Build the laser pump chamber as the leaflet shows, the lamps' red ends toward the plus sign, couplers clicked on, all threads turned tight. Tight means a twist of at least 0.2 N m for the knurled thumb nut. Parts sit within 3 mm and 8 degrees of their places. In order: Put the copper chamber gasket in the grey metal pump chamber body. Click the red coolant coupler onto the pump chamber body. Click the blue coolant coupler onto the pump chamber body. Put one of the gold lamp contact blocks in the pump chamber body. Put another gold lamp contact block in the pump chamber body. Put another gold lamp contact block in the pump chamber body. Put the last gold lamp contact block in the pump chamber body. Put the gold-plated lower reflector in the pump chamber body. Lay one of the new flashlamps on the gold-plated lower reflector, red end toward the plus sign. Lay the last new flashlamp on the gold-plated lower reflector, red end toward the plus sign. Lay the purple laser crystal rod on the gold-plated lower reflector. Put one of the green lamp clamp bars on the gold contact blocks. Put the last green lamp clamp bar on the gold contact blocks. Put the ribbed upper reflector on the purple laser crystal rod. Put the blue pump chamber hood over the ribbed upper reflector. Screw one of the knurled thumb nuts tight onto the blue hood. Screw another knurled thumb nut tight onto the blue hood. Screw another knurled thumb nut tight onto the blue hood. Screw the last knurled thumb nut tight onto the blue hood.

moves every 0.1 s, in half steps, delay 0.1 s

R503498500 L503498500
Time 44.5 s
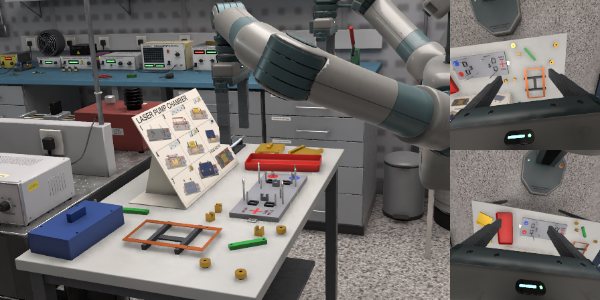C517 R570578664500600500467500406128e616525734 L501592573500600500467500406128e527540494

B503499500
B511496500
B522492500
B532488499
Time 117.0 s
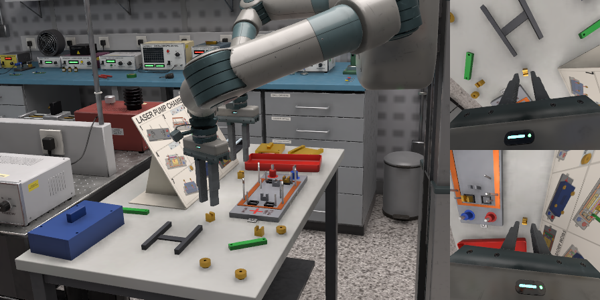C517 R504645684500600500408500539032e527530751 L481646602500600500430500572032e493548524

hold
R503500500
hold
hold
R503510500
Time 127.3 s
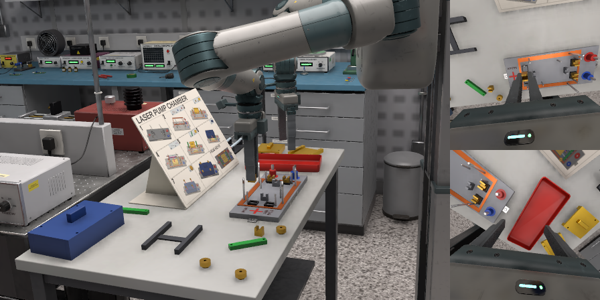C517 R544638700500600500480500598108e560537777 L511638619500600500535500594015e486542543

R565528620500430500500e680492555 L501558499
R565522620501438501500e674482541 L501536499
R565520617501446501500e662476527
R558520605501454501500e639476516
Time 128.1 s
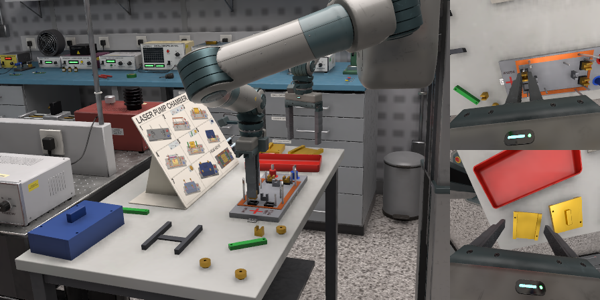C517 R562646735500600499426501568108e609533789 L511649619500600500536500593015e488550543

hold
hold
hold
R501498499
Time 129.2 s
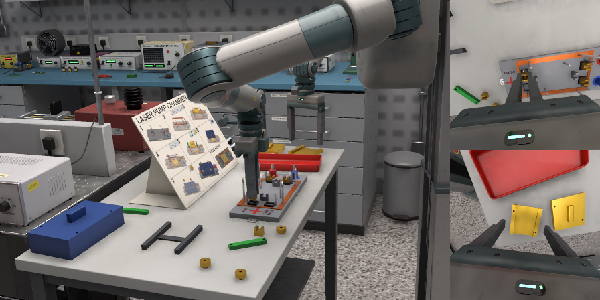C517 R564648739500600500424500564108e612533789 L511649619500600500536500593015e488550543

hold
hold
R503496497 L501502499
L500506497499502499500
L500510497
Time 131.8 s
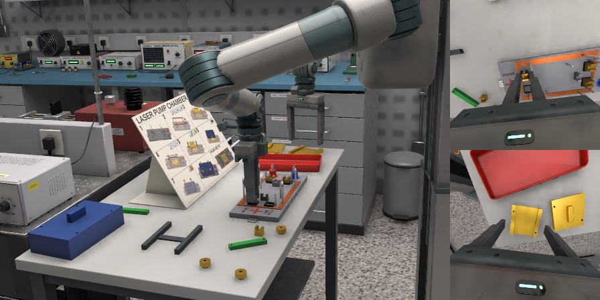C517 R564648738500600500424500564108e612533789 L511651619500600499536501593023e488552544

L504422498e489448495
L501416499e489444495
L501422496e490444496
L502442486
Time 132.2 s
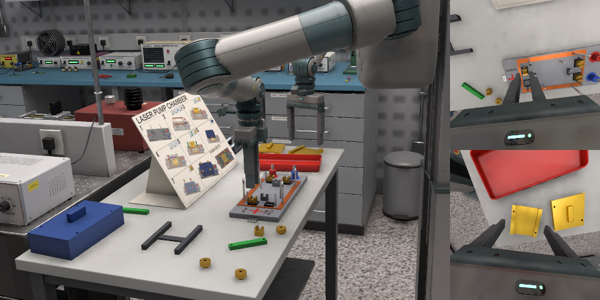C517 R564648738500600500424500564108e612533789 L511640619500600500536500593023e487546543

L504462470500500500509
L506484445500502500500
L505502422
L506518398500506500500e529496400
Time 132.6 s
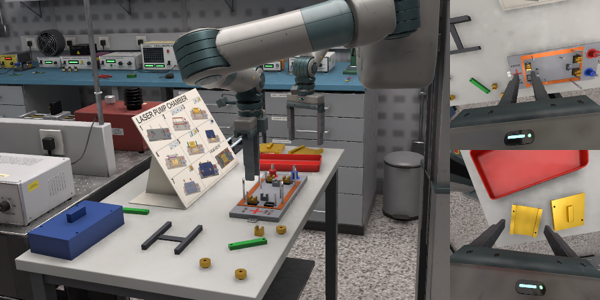C517 R564648738500600500424500564108e612533789 L511634614500600500537500593032e487540539

L506530381500510500500e540500386
L507536368500512500500e551498371
L507536365500512500500e559498371
L505534375e561496381
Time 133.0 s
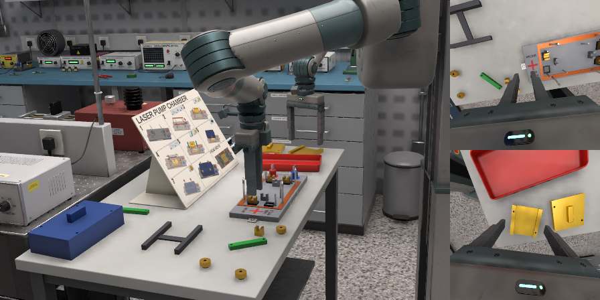C517 R564648738500600500423500564108e612533789 L512639595500600500541500591032e493540521

L506530390e560498397
L505530416e548502424
L504528443500500500500e533506454
L502520469
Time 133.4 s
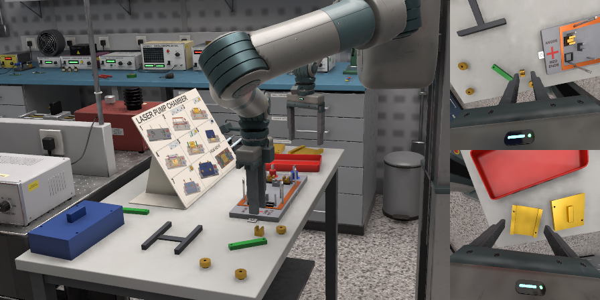C517 R564648738500600500424500564108e612533789 L513644579500600500544500590032e502540504

hold
L501504493
hold
hold
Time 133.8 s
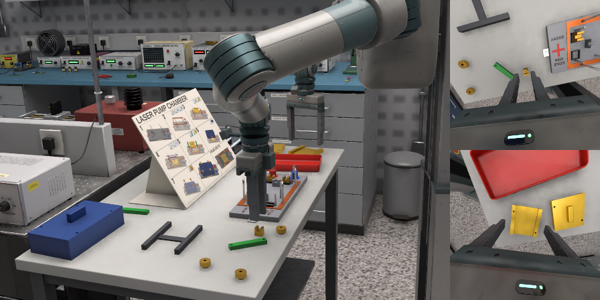C517 R564648738500600500424500564108e612533789 L513646576500600500544500590032e505540501

hold
L503510503
L504522504
L504534504500502500500
L504542501
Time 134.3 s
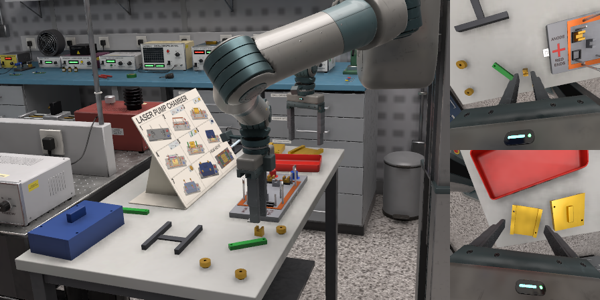C517 R564648738500600500424500564108e612533789 L513648577500600500544500590032e504542501

L503544500
L501538499
L501530499
L501520499
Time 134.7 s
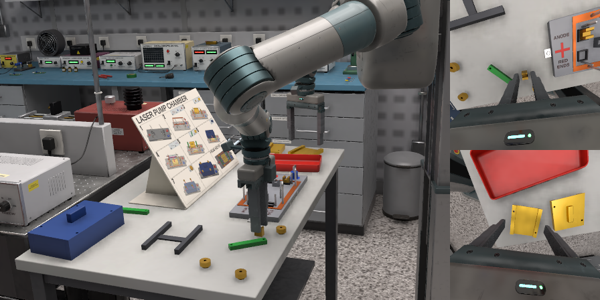C517 R564648738500600500424500564108e612533789 L513655577500600500544500590032e504546503

Le497504506
hold
hold
hold
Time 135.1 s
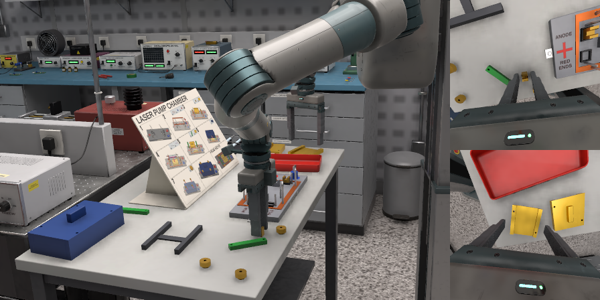C517 R564648738500600500424500564108e612532789 L513657577500600500544500590032e504548504

L501500499500500500476
hold
hold
hold
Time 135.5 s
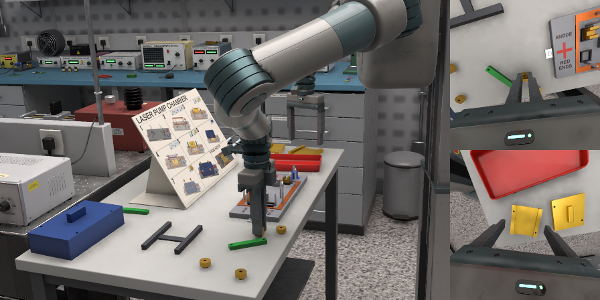C517 R564648738500600500424500564108e612532789 L513657577500600500544500590015e504548504

L501496499
L503484500
L503466506
L508448521501498501500
L514436541500496500500e474476533
L520428569499494501500e458482559
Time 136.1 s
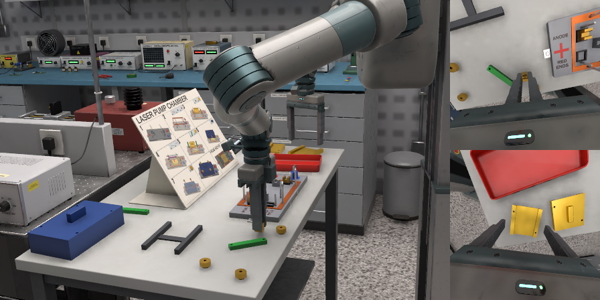C517 R564648738500600500424500564108e612532789 L513653578500600500544500590015e504546503

L526426591499492501500e444484588
L531426610500492500500e440490606
L533430617500490500500e441492620
L532440614e446494623
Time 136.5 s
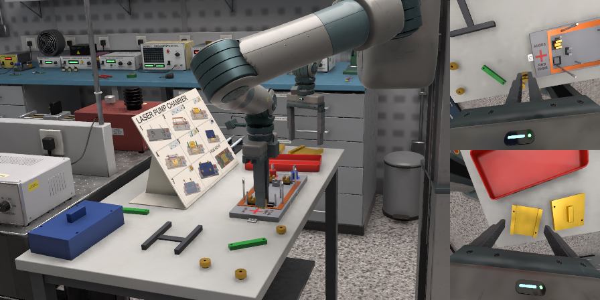C517 R564648738500600500424500564108e612533789 L516642591499600500541501591015e496543515

L531452607500494500500e455498620
L525470590e467504601
L519490570e478508581
L512514542503498500500e491516550
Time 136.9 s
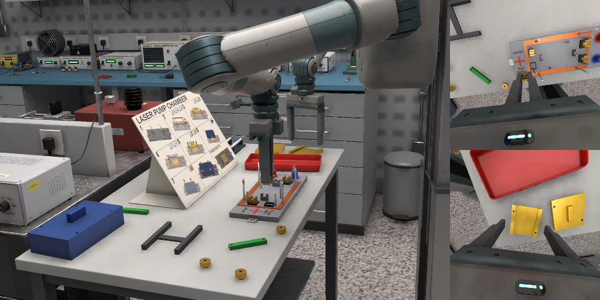C517 R564648739500600500424500564108e612533789 L521634609499600499537501593015e489543534

L506534522e501528525
L504558507e509544511
L503572500e512550508
L501572499500500500500e511550505
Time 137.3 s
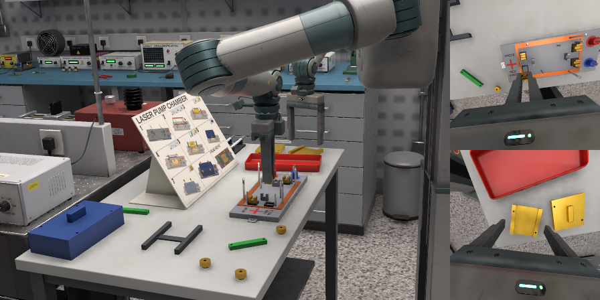C517 R564648738500600500424500564108e612533789 L522638614500600500536500593015e488547541

L501558499
L501536499
hold
hold
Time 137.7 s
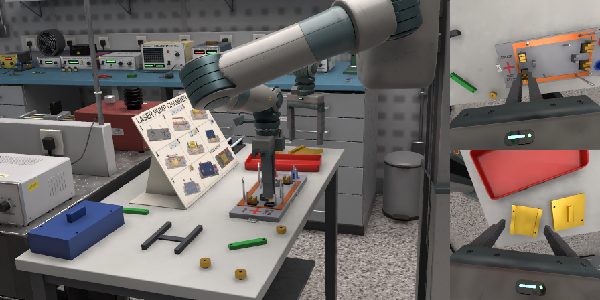C517 R564648738500600500424500564108e612533789 L522648615500600500536500593015e489554541

hold
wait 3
L503502497
L503506497
L503510497500498500500
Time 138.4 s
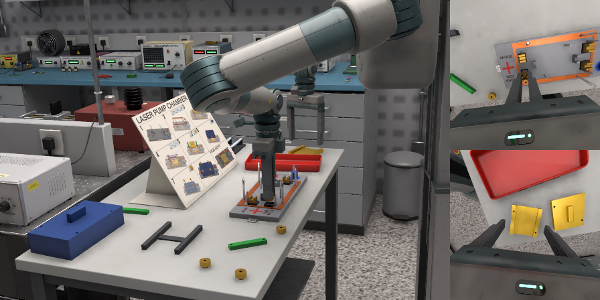C517 R564648738500600500424500564108e612533789 L522649615500600500536500593015e490555541

L501512499
L501512499
L501512499
L501512499
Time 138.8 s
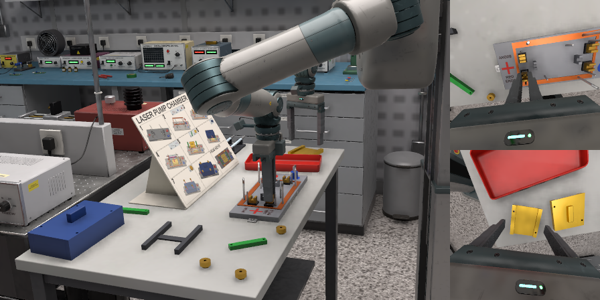C517 R564648738500600500424500564108e612533789 L522651614500600500536500593015e490556541

L501512499
L501512499
L500512497
L501510496
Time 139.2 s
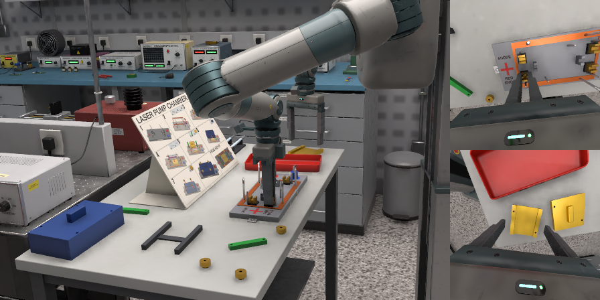C517 R564648738500600500424500564108e612533789 L522653615500600500536500593015e490558541

hold
L501498499
hold
hold
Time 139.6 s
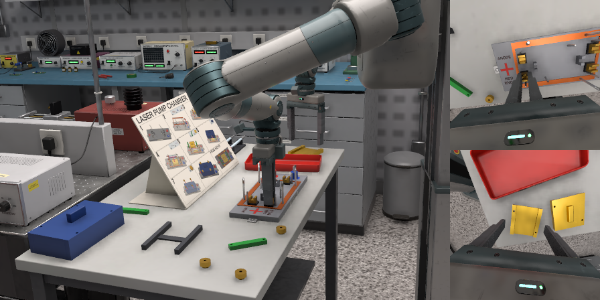C517 R564648738500600500424500564108e612533789 L522653615500600500536500593015e491558541

hold
hold
hold
R501514499 L501498499500500500510
R501532499 L501498499500500500508
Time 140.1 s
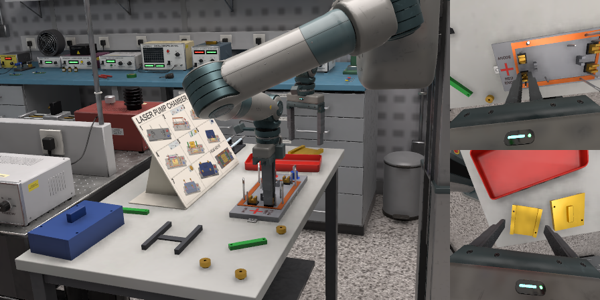C517 R564648738500600500424500564108e612533789 L522653615500600500536500593015e491558541

R501546499
R500548497
R500540497
R500528497
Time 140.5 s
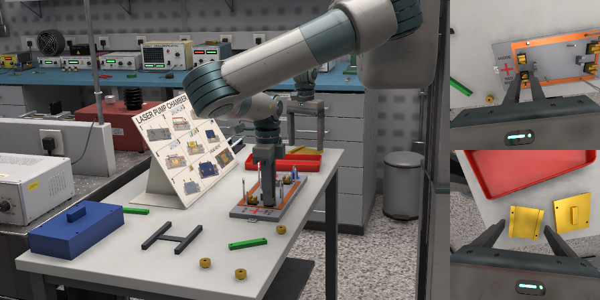C517 R564654739500600500424500564108e608535789 L522653615500600500536500593023e491558541

L503500497
hold
hold
hold
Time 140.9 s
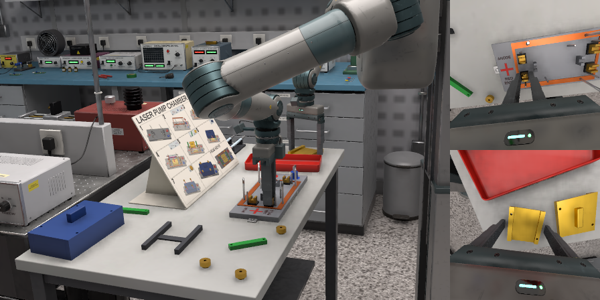C517 R563658738500600500424500564108e606537789 L522653615500600500536500593023e491558541

hold
hold
L500498497
hold
L500500497
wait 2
R501498499500500500472
hold
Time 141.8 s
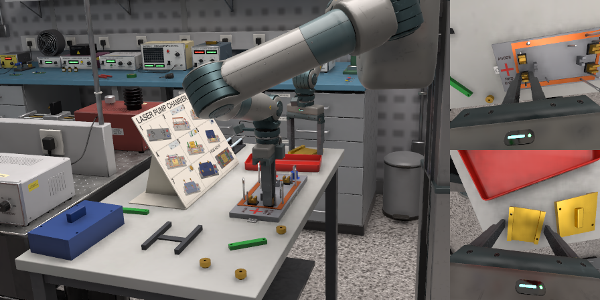C517 R563658738500600500424500564108e606537789 L522653615500600500536500593023e491558541

hold
hold
R503490497 L503488497
R501474496 L503474497
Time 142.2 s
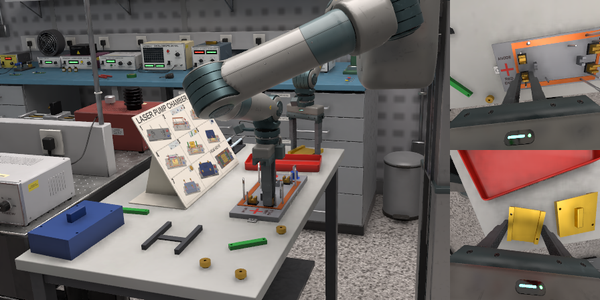C517 R563658738500600500424500564089e606537789 L522653615500600500536500593023e491558541

R497454489 L500450497
R491440475500498500500 L501426499e484448499
R479434450501496499500 L500416497
R464436424501494499500 L503418497
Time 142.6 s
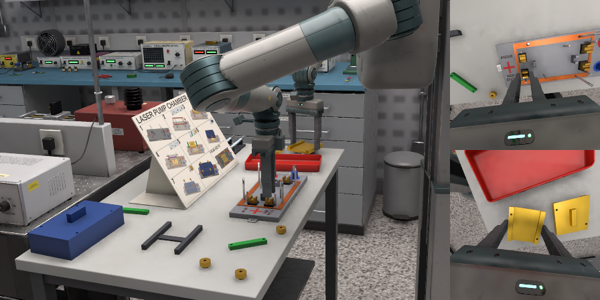C517 R562651737500600500423500564089e608535789 L522645615500600500536500593023e490554541

R452446399500492500500e392518488 L500434492
R443456383500490500500e359526479 L495452482500498500500
R442464373500488500500e336532466 L489472462500494500511
R442468367500488500500e326534453 L480488440500488500500
